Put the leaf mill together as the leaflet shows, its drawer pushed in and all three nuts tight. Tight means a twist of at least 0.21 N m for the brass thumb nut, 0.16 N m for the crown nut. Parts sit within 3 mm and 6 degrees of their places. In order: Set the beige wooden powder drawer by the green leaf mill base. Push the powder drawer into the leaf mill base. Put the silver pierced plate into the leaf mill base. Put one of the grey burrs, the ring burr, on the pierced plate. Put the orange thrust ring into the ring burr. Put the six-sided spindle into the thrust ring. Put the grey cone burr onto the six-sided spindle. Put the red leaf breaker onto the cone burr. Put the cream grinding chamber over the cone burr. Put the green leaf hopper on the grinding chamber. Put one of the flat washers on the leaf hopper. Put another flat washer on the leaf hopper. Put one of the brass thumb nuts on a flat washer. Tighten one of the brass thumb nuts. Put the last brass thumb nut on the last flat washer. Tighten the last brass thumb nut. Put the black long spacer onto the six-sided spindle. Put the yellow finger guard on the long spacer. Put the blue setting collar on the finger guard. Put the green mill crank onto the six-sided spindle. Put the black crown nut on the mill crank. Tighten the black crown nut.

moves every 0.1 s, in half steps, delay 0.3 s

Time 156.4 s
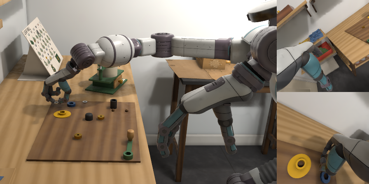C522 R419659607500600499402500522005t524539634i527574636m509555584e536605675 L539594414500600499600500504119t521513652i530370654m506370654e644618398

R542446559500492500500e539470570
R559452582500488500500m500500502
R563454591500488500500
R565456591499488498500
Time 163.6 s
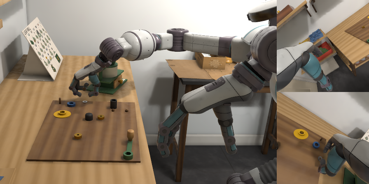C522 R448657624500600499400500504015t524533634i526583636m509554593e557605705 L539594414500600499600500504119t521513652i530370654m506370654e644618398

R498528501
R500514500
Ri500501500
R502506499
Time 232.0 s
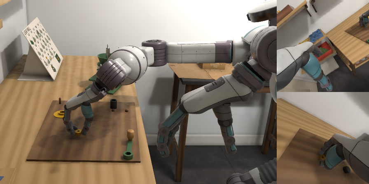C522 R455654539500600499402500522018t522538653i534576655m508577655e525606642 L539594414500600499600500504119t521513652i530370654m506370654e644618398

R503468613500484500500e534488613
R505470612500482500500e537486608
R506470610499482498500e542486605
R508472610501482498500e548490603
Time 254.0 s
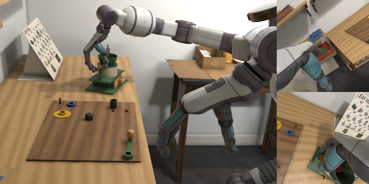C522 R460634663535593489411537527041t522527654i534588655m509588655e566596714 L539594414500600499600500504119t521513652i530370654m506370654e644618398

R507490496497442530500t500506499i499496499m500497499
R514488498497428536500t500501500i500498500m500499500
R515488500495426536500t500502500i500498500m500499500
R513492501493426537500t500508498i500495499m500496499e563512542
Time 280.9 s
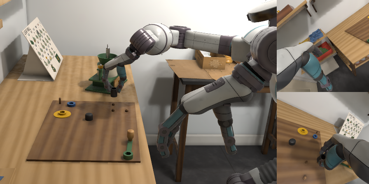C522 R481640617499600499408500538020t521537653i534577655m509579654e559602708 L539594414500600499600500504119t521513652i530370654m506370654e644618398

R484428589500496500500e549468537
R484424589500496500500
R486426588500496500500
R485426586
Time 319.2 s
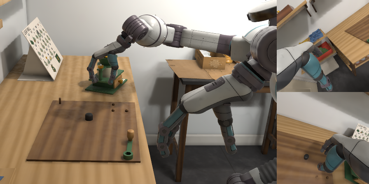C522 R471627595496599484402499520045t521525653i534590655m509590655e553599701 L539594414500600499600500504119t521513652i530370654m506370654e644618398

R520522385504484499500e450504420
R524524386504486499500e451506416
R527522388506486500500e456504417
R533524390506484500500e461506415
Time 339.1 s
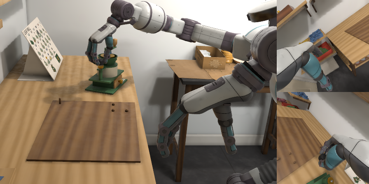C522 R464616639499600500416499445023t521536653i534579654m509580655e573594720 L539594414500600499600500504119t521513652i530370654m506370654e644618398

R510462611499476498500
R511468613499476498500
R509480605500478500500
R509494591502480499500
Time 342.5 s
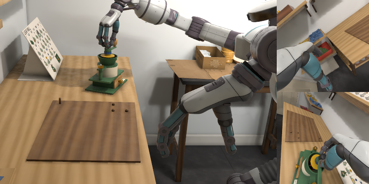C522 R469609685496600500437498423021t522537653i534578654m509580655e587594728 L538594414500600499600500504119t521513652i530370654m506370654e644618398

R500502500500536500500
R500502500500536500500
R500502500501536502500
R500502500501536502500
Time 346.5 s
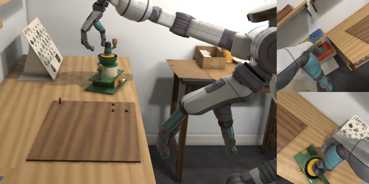C522 R455611684537593506408538488035t525536651i534591654m509592654e563586711 L539594413500600499600500504119t521513652i530370654m506370654e644618398

R531498494t502493501e528500522
R525500479t505497501e521498515
R518500473t506500500e510500508
R508502467t506501500e498504499
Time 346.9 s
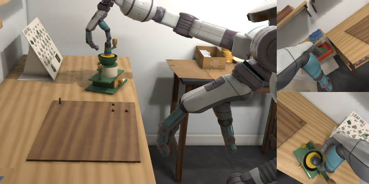C522 R461612689537593506408537487045t515526652i534591654m509592654e568587715 L539594414500600499600500504119t521513652i530370654m506370654e644618398

R495500464t506503500e487496491
R481500468t505505500
R473500474
R466500488t502508500
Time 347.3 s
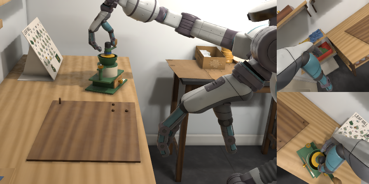C522 R464612684536593506408537487050t519521653i534591654m509592654e571588718 L539594414500600499600500504119t521513652i530370654m506370654e644618398

R466500505t500509499
R470502520t497508499
R478502533t495506499
R490502540t491503500
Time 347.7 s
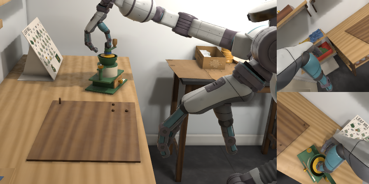C522 R459612679537593506408537487049t526522654i534591654m509592654e566587714 L539594414500600499600500504119t521513652i530370654m506370654e644618398

R503502545t488498500
R518502539t489493501
R528502530t492488501
R534500512t496485502
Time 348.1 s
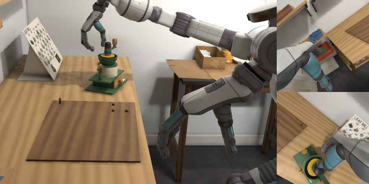C522 R455611684537593506408537487035t526536652i534591654m509592654e563586711 L538594414500600499600500504119t521513652i530370654m506370654e644618398

R534500495t500487502
R526500481t502493501
R518502473t504499500
R508502467t505502500e500498500
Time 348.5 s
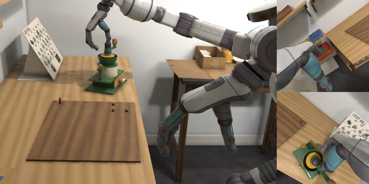C522 R461612689537593506408537487045t516526653i534591654m509592654e568587715 L539594414500600499600500504119t521513652i530370654m506370654e644618398

R497500466t505504500e490494492
R484498469t505506500e479490485
R473500474t504507499
R466500490t502509499
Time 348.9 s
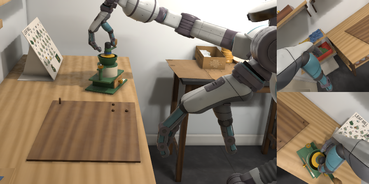C522 R464612684536593506408537487051t518520653i534591654m509592654e571588717 L539594414500600499600500504119t521513652i530370654m506370654e644618398

R464502505t500509499
R471502522t498508499
R478502533t495506499
R490502542t492503499
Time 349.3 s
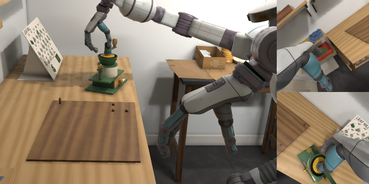C522 R459612679537593506408537487047t527524653i534591654m509592654e565587713 L539594414500600499600500504119t521513652i530370654m506370654e644618398

R503502545t488498500
R519502541t489493501
R528502530t491488502
R534502512t496485502
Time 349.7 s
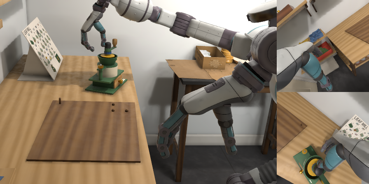C522 R455612684537593506408537487035t527536651i534591654m509592654e563586712 L538594414500600499600500504119t521513652i530370654m506370654e644618398

R536500495t500488502
R537500482t504495501
R536500478t505500500
R525500483t504503500
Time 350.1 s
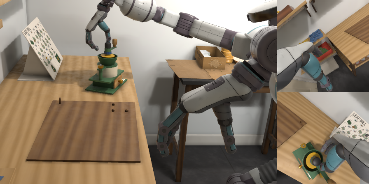C522 R461612689537593506408537487046t516525653i534591654m509592654e568587716 L539594414500600499600500504119t521513652i530370654m506370654e644618398

hold
hold
R498502501
hold
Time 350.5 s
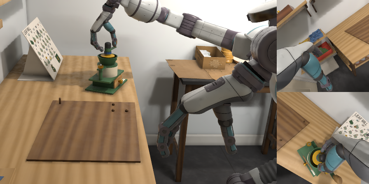C522 R467612685536593506408537487047t520524653i534591654m509592654e573589719 L539594414500600499600500504119t521513652i530370654m506370654e644618398

hold
R487498483e489492490
R473498468e472490478
R466498465e469492475
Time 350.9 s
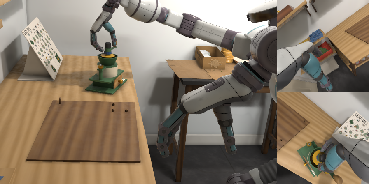C522 R467612685537593506408537487046t521525653i534591654m509592654e573589719 L539594414500600499600500504119t521513652i530370654m506370654e644618398

R467502478e469496477
R467500492498500501500t500506499
R467500507t499508499
R471500522t497508499
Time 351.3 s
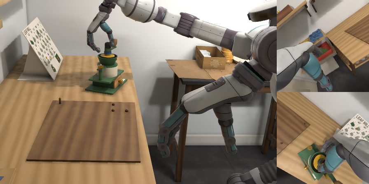C522 R462612680537593506408537487052t523519654i534591654m509592654e567587715 L539594414500600499600500504119t521513652i530370654m506370654e644618398

R478502533t494507499
R490502542t491504499
R504502547t488500499
R519502541t490495500
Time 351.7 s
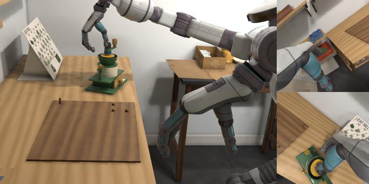C522 R456612680537593505408537487044t529527653i534591654m509592654e564587712 L539594413500600499600500504119t521513652i530370654m506370654e644618398

R530502527t493490501
R536500509t497488502
R533500493t500491501
R526500481t503495501
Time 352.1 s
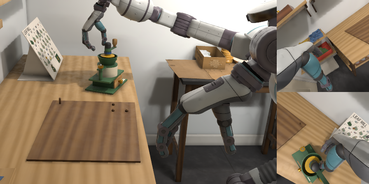C522 R457612688537593505408537487039t517532651i534591654m509592654e565587713 L538594414500600499600500504119t521513652i530370654m506370654e644618398

R518500473t504497501e510496508
R508500467t506500501
R497500464t506502500
R483502467t505505500
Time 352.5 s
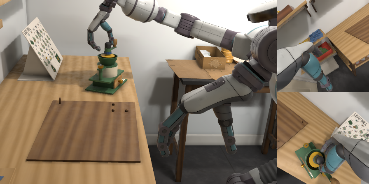C522 R463612687536593505408537487050t515521653i534591654m509592654e570588717 L539594414500600499600500504119t521513652i530370654m506370654e644618398

R473500476t504506499
R467500492t502507499
R467500507t500507499
R473500522t497507499
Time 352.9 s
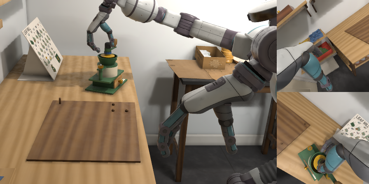C522 R462612680537593505408537487052t523519654i534591654m509592654e569588716 L539594414500600499600500504119t521513652i530370654m506370654e644618398

R479502532t495506500
R492502541t492503500
R503502545t489499500
R519502541t490494501
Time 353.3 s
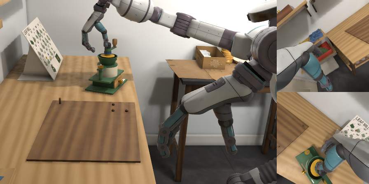C522 R456612680537593505408537487043t530528653i534591654m509592654e564587712 L539594414500600499600500504119t521513652i530370654m506370654e644618398

R530502529t492489501e527500524
R536500511t495485502e534500526
R536498495t500486501
R528500480t502491501
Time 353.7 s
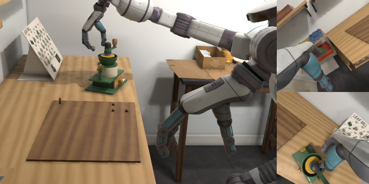C522 R457612688537593505408537487035t519536652i534591654m509592654e564587713 L538594414500600499600500504119t521513652i530370654m506370654e644618398

R518502473t504495501
R505502466t504500500
R495502466t504503500
R486500469t504506500
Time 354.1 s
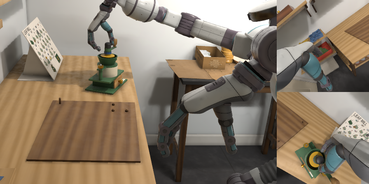C522 R463612686536593505408537487051t517520653i534591654m509592654e570587717 L539594414500600499600500504119t521513652i530370654m506370654e644618399

R475500474t503507500
R463500485t502509499
R456502497t500508499
R455500518t498507499
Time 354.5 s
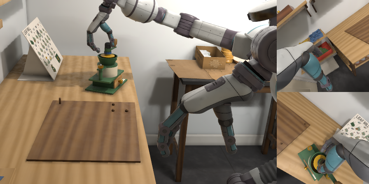C522 R463612680537593505408537487053t522518654i534591654m509592654e569588716 L539594414500600499600500504119t521513652i530370654m506370654e644618398

R460500535e478486479
R479500553t498500500
R503500559t499498500
R531500548t499497500
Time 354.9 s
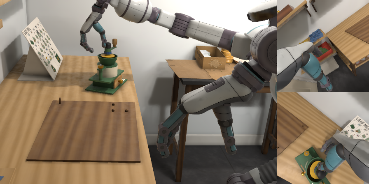C522 R454612680537593505408538487044t523527653i534591654m509592654e562587710 L538594414500600499600500504119t521513652i530370654m506370654e644618398

R548500527
R549500499
R540500479
R528500466
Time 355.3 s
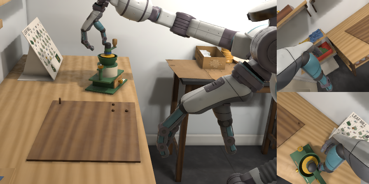C522 R456612690537593505408537487045t521526653i534591654m509592654e564586712 L539594414500600499600500504119t521513652i530370654m506370654e644618398

R518500464
R506500461t504501500
R494500460t505503500e485494489
R482500463e477488483
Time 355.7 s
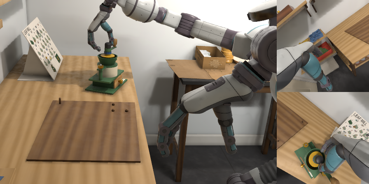C522 R464612687536593506408537487048t518523653i534591654m509592654e570588717 L539594414500600499600500504119t521513652i530370654m506370654e644618398

R472500470t504507500e469492477
R462500483t502508500e464494472
R456502497t500508500e463492470
R455500516t499505500e466490472
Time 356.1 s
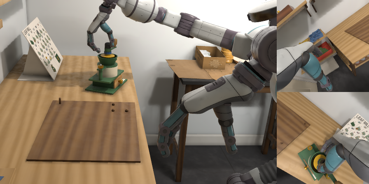C522 R463612680537593505408537487051t523520653i534591654m509592654e569588716 L539594414500600499600500504119t521513652i530370654m506370654e644618398

R459500533t498500500
R479500553t498497500
R503500559t498496500
R531500548
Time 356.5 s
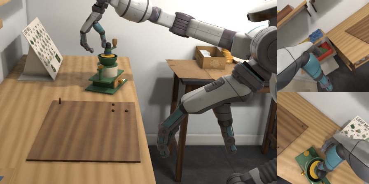C522 R454612681537593505408538487042t524529653i534591654m509592654e562586711 L539594414500600499600500504119t521513652i530370654m506370654e644618398

R548500525
R549500498
R542500479
R537500468
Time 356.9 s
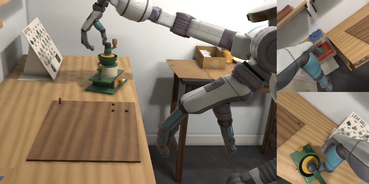C522 R456612690537593505408537487046t522525653i534591654m509592654e564586712 L539594414500600499600500504119t521513652i530370654m506370654e644618398

R536500470e525498518
R524498479t503501500
R511498493
hold
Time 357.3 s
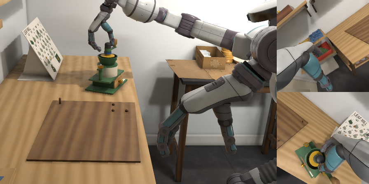C522 R465613687536593506408537487047t520524653i534591654m509592654e571588718 L539594414500600499600500504119t521513652i530370654m506370654e644618398

hold
hold
R488498485
R475498469
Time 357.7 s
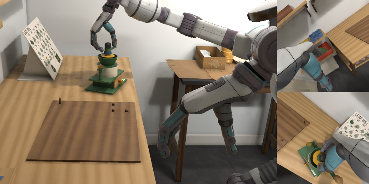C522 R467612685537593505408537487047t522524653i534591654m509592654e573588719 L539594414500600499600500504119t521513652i530370654m506370654e644618398

R467500467
R467500478t500502500
R467500492
R467500507t497507499
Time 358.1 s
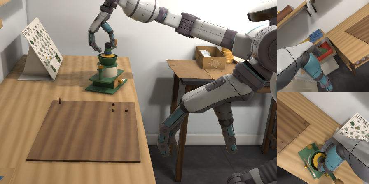C522 R464612681537593505408537487050t522521654i534591654m509592654e570588717 L539594414500600499600500504119t521513652i530370654m506370654e644618398

R473502522t496507499
R479502532t493507499
R490502542t490505499
R502504549t486504499
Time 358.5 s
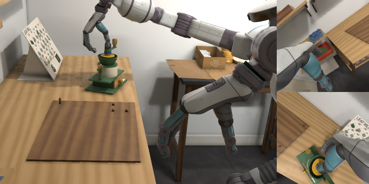C522 R458612679537593505408537487048t527523654i534591654m509592654e565587713 L539594414500600499600500504119t521513652i530370654m506370654e644618398

R516506547t484498500
R530506536t487491501
R537500513t492486501e532498527
R536498495t498491501
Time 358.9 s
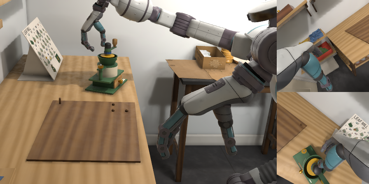C522 R456612685537593505408538488034t523537651i534591654m509592654e563587712 L538594413500600499600500504119t521513652i530370654m506370654e644618398

R525498479t506496501
R518502473t508500501
R506502467
R497500464t507504500
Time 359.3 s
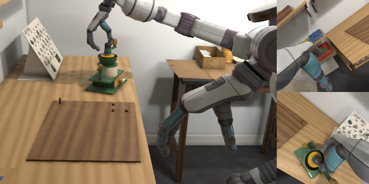C522 R463612688536593505408537487047t514524653i534591654m509592654e570587717 L539594414500600499600500504119t521513652i530370654m506370654e644618398

R483498465t506505500
R472500470t505507499
R461502483t502508499
R456502497t500507499
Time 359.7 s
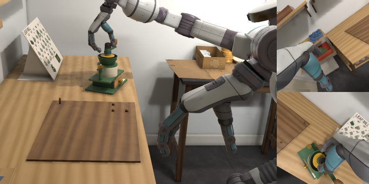C522 R464612682536593505408537487051t521520654i534591654m509592654e570588717 L539594414500600499600500504119t521513652i530370654m506370654e644618398

R455500518t499504499
R460500535t498500500
R480500551t497497500e492490494
R502500557t498496501e516492512
